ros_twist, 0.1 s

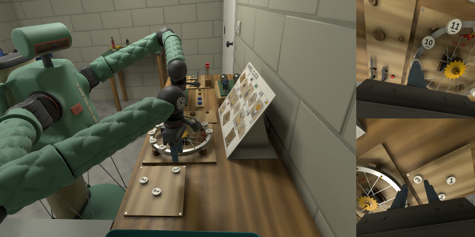R 677 -338 80, 1 0 -100, -21 -98 0, 42. L 663 -23 80, 0 0 -100, 2 -100 0, 0. Base. Camera 779 -947 559, -13 87 -48, 99 10 -8

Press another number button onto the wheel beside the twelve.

right_twist: {linear: {x: -0.138, y: -0.217, z: -0.009}, angular: {x: -0.03, y: 0.00, z: -0.17}}
right_gripper: {position: 0.042}
left_twist: {linear: {x: 0.000, y: 0.000, z: 0.000}, angular: {x: 0.00, y: 0.00, z: 0.00}}
left_gripper: {position: 0.000}
cmd_vel: {linear: {x: 0.000, y: 0.000}, angular: {z: 0.00}}
